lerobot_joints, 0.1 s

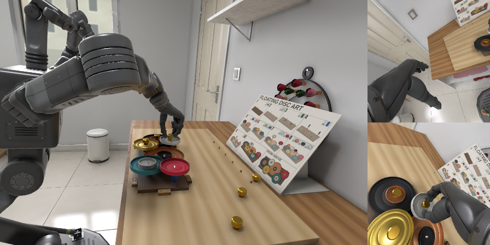R joints 134 53 -124 123 74 -56 62, 475 -193 103, 0 -1 -100, 98 22 -1, 30, tips 15 25 124, 24 69 125, 7 70 125, -10 41 65, -22 39 59. L joints 149 65 -74 124 -66 110 -115, 280 248 348, 0 0 -100, -100 0 0, 96, tips 15 12 123, 21 -106 124, 4 -106 125, -13 -107 122, -28 -104 102. Torso joints 217. Base. Camera 158 -883 372, 46 84 -27, 89 -46 7
{"right_j1.pos": 134.4, "right_j2.pos": 53.3, "right_j3.pos": -123.7, "right_j4.pos": 122.6, "right_j5.pos": 74.3, "right_j6.pos": -56.1, "right_j7.pos": 61.7, "right_grip.pos": 31, "right_thumb_x.pos": 14.9, "right_thumb_y.pos": 24.5, "right_thumb_z.pos": 124.0, "right_index_x.pos": 24.0, "right_index_y.pos": 68.7, "right_index_z.pos": 125.0, "right_middle_x.pos": 6.6, "right_middle_y.pos": 69.8, "right_middle_z.pos": 125.3, "right_ring_x.pos": -9.9, "right_ring_y.pos": 41.1, "right_ring_z.pos": 65.0, "right_little_x.pos": -21.7, "right_little_y.pos": 38.9, "right_little_z.pos": 59.1, "left_j1.pos": 149.4, "left_j2.pos": 64.6, "left_j3.pos": -74.1, "left_j4.pos": 124.2, "left_j5.pos": -66.3, "left_j6.pos": 110.1, "left_j7.pos": -115.0, "left_grip.pos": 100, "left_thumb_x.pos": 15.1, "left_thumb_y.pos": 12.0, "left_thumb_z.pos": 123.1, "left_index_x.pos": 21.1, "left_index_y.pos": -105.7, "left_index_z.pos": 124.2, "left_middle_x.pos": 4.0, "left_middle_y.pos": -106.2, "left_middle_z.pos": 125.3, "left_ring_x.pos": -12.5, "left_ring_y.pos": -106.9, "left_ring_z.pos": 121.5, "left_little_x.pos": -28.1, "left_little_y.pos": -104.4, "left_little_z.pos": 102.2, "t1.pos": 217.1, "forward.pos": 0.0, "left.pos": 0.0, "turn_left.pos": 0.0}

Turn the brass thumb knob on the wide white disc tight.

{"right_j1.pos": 132.2, "right_j2.pos": 57.9, "right_j3.pos": -122.2, "right_j4.pos": 117.9, "right_j5.pos": 88.5, "right_j6.pos": -46.9, "right_j7.pos": 28.5, "right_grip.pos": 31, "right_thumb_x.pos": 14.8, "right_thumb_y.pos": 24.3, "right_thumb_z.pos": 123.9, "right_index_x.pos": 24.0, "right_index_y.pos": 68.6, "right_index_z.pos": 125.0, "right_middle_x.pos": 6.6, "right_middle_y.pos": 69.8, "right_middle_z.pos": 125.3, "right_ring_x.pos": -9.9, "right_ring_y.pos": 40.1, "right_ring_z.pos": 66.0, "right_little_x.pos": -20.9, "right_little_y.pos": 39.5, "right_little_z.pos": 59.2, "left_j1.pos": 149.5, "left_j2.pos": 64.6, "left_j3.pos": -74.1, "left_j4.pos": 124.1, "left_j5.pos": -66.3, "left_j6.pos": 110.2, "left_j7.pos": -115.0, "left_grip.pos": 100, "left_thumb_x.pos": 15.1, "left_thumb_y.pos": 12.0, "left_thumb_z.pos": 123.1, "left_index_x.pos": 21.1, "left_index_y.pos": -105.7, "left_index_z.pos": 124.2, "left_middle_x.pos": 4.0, "left_middle_y.pos": -106.2, "left_middle_z.pos": 125.3, "left_ring_x.pos": -12.5, "left_ring_y.pos": -106.9, "left_ring_z.pos": 121.5, "left_little_x.pos": -28.1, "left_little_y.pos": -104.4, "left_little_z.pos": 102.2, "t1.pos": 216.9, "forward.pos": 0.0, "left.pos": 0.0, "turn_left.pos": 0.0}
